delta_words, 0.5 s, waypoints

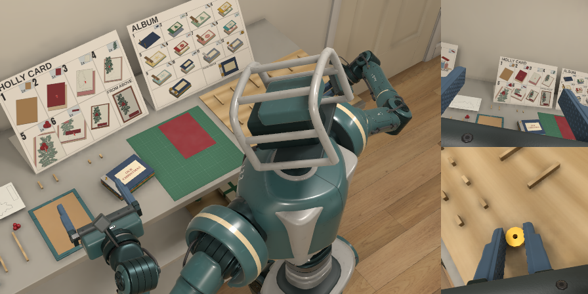R 344 1440 1486, -71 70 -8, -13 -1 99, 22. L -244 961 706, -51 7 85, 86 -1 52, 110. Base. Camera 2287, 1 75 66, 100 -1 0

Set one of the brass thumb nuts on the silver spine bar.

R left 21 up 30 near 12 ccw 1 close 11 B500500500
